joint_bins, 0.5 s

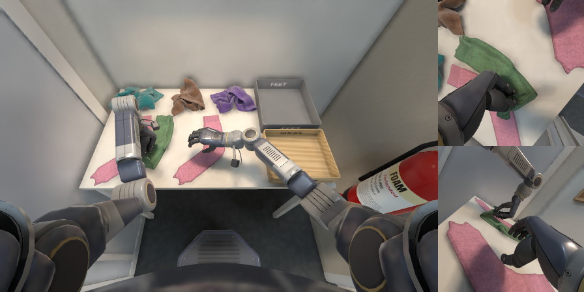R joints 21 32 -64 59 107 -45 -91, 494 89 865, 12 56 -82, 17 80 57, 50, tips 15 14 125, 21 79 126, 4 79 125, -13 80 122, -27 82 110. L joints 7 35 9 62 -7 -99 -39, 477 310 848, -58 26 -77, -70 32 63, 0, tips 15 -36 126, 22 -51 126, 4 -50 126, -13 -47 121, -28 -49 110. Torso joints 662. Base. Head 0 58. Camera 103 0 1508, 53 0 -85, 0 -100 0

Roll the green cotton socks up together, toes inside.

128 128 128 128 128 128 128 133 128 128 128 128 128 128 128 128 128 128 128 128 128 128 128 125 146 123 87 120 139 139 0 128 128 128 128 128 128 128 128 128 128 128 128 128 128 128 128 128 128 128 128 128
